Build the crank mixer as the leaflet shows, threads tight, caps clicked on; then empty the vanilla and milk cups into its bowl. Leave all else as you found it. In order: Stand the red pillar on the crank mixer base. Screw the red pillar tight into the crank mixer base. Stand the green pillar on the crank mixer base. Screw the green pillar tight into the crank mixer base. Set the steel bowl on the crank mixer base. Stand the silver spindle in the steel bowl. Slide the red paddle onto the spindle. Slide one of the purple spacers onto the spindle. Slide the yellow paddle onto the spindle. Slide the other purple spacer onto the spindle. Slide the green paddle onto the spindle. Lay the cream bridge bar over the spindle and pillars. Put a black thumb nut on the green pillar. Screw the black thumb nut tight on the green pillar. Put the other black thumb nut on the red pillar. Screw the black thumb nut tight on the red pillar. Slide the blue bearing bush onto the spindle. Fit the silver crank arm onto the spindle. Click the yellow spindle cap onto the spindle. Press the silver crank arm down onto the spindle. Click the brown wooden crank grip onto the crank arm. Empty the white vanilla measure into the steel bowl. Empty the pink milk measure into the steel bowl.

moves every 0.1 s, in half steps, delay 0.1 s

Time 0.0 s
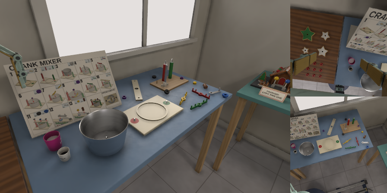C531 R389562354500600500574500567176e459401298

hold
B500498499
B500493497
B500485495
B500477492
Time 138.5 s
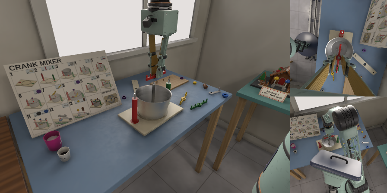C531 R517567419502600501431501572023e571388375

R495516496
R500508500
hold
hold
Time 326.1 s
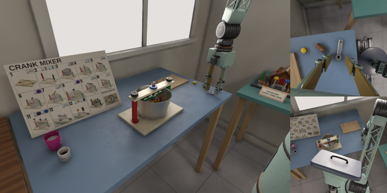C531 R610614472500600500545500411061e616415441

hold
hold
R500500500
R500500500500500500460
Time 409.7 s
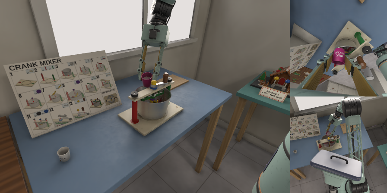C531 R509579434485590458594500467052e567410412

R498492494538498485500
R498494494537500488500
R498496494537500488500
R498494494538500485500
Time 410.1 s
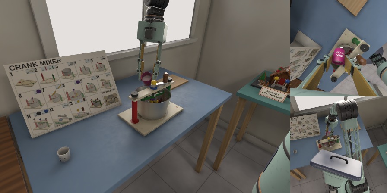C531 R508578433493598483594501467052e565401396

R496494493538500485500
R496492493536498486500
R496492493535498487500
R496492493531500489500
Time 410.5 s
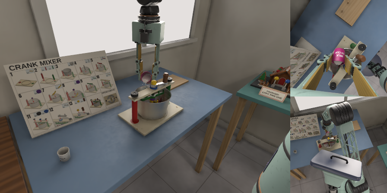C531 R508576432502600505595500468052e562397386

R497490492530500491500
R498490494528500489500
R497490492528500489500
R497492495527500490500
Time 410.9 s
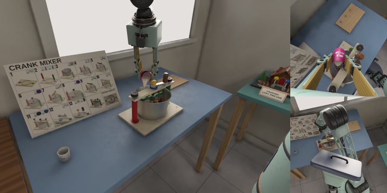C531 R507574430509596528595500468052e556395373

R497494495525500491500
R498494494522500490500
R497494492523500492500
R498492494523500492500
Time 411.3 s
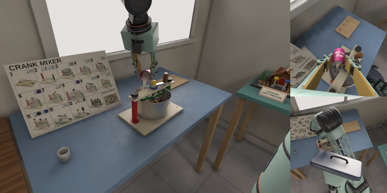C531 R507573429515589544595500468051e550397366

R497490495523500492500
R497490495522500490500
R497492492524500489500
R497494492525500491500
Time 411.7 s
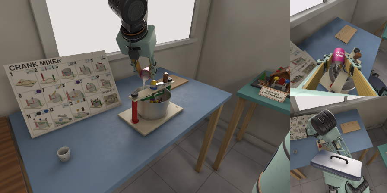C531 R506571428520579557595500468051e542400359

R497494492523500492500
R497496492523500492500
R498498494523500492500
R497498492523502492500
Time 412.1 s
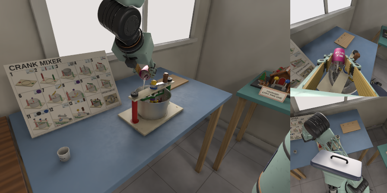C531 R506570426523569568595500468051e536404355

R497500492523500492500
R496500493522500490500
R498500494521500491500
R500500496516500495500
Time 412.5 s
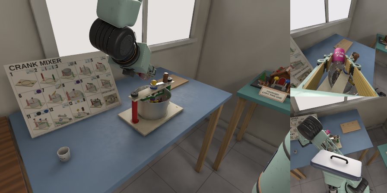C531 R505569425527556578595500468051e526411350

R500502496511500498500
R501500497506500498500
hold
hold
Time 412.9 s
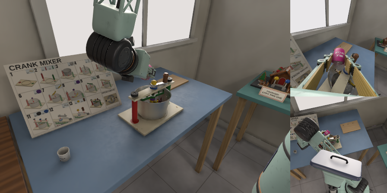C531 R505570424528550582595500468051e521416347

hold
hold
R501500502496500500500
R503502508480500506500
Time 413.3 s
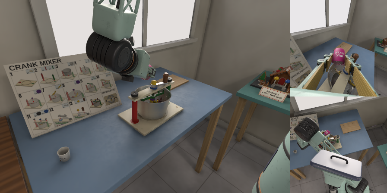C531 R505570424528550582595500468051e521416347

R506502513461502513500
R509506518445502518500
R506512517437500521500
R504514517440498522500
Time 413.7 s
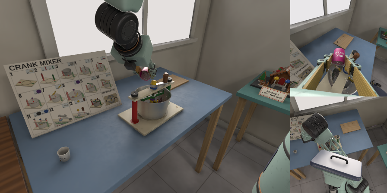C531 R507571427524572565594499467051e533406354

R501510513451498520500
R502508511460500516500
R502510511464500514500
R502512511464500514500
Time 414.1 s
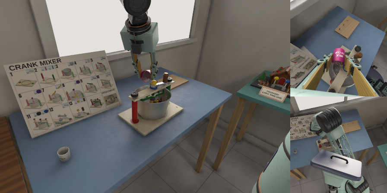C531 R507574429513593534595499468051e553396370

R504510509466500514500
R501508509466500514500
R500508507467500512500
R502508506467500512500
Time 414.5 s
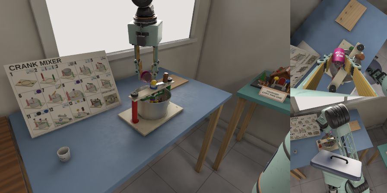C531 R508576431505599512595499468052e560396381

R502508506467500512500
R503506508462500515500
R500506507458500515500
R500504507458500515500
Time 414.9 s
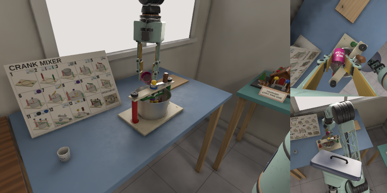C531 R508577433496599486595499468052e564400394

R499502503472502511500
R501502502487502506500
hold
hold
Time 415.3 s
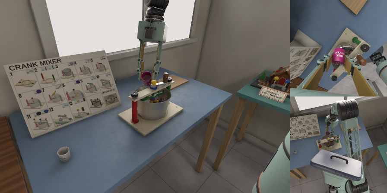C531 R508578433491596473595500467052e565404402

R486484490
R470472476499502503500
R444472453496506505500
R419484433489510509500
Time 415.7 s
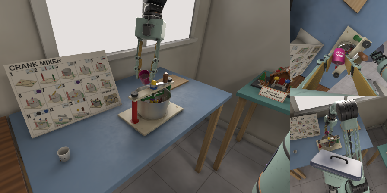C531 R502573428489596473594501465052e565401397

R404494421486514511500
R402502418484516515500
R399508417481516519500
R400514419480516520500
